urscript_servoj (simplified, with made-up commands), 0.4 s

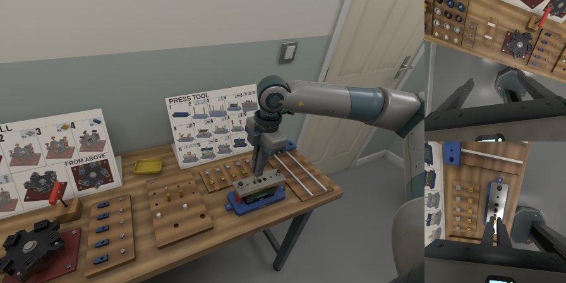R joints 91 65 -85 125 -86 94 -29, 480 -338 970, 0 0 -100, -100 2 0, 8. L joints 113 76 -81 128 -65 110 -99, 391 402 1125, 0 0 -100, 41 -91 0, 128. Torso joints 682. Base. Camera 134 -34 1421, 73 -31 -61, -39 -92 0
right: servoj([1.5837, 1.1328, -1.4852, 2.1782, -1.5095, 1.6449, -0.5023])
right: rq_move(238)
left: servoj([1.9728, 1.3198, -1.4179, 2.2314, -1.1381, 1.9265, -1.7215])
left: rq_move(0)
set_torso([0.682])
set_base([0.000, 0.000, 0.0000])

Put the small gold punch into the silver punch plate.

right: servoj([1.5733, 1.1345, -1.4897, 2.1865, -1.5286, 1.6351, -0.4972])
right: rq_move(255)
set_base([0.000, 0.000, 0.0004])
